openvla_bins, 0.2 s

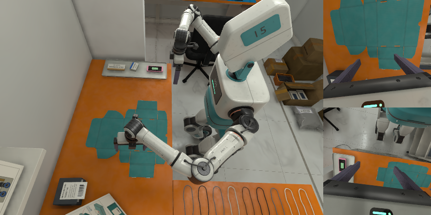R 81 -205 1066, -5 54 84, -1 84 -54, 128. L -161 213 924, -19 51 84, 98 2 21, 128. Base. Camera 1793, 5 -54 -84

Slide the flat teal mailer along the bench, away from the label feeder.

128 128 128 128 128 128 255 122 138 127 141 94 81 255 128 128 128
